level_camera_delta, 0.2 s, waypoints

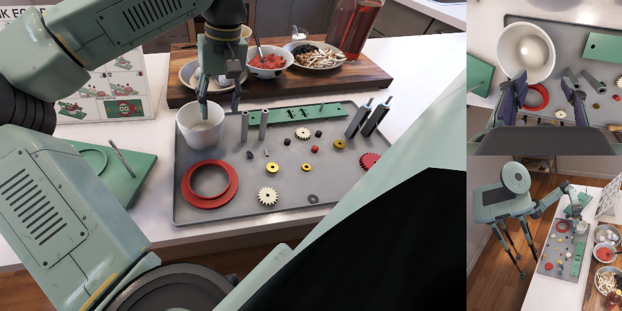R -33 295 392, -9 100 -2, 96 9 28, 62. Base. Head -40 50. Camera 421, 0 77 64, 100 0 0

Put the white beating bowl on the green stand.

R504504525499512503471 B500500500
